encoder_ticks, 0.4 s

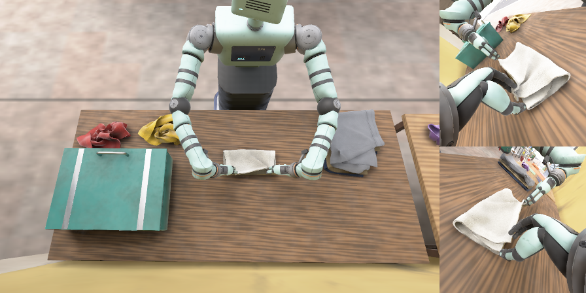R joints 78 35 -47 51 130 -97 -31, 616 -114 66, -13 0 -99, 3 100 -1, 36, tips 13 15 105, 18 64 105, 4 64 105. L joints 78 35 -47 52 131 -97 -33, 614 116 65, -12 0 -99, -2 100 0, 35, tips 13 -15 104, 17 -61 105, 3 -64 106. Torso joints 180. Base. Camera 872 -132 1135, -33 -1 -94, -1 100 -1
2936,2441,1510,2627,3532,939,1691,36,13,15,105,18,64,105,4,64,105,2932,2447,1508,2634,3540,940,1677,35,13,-15,104,17,-61,105,3,-64,106,180,0,0,2048

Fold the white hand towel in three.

2885,2602,1532,2922,3438,1071,1853,36,13,15,104,18,63,105,4,64,104,2893,2581,1514,2878,3482,1047,1761,35,13,-15,104,17,-62,105,3,-64,105,181,0,0,2048
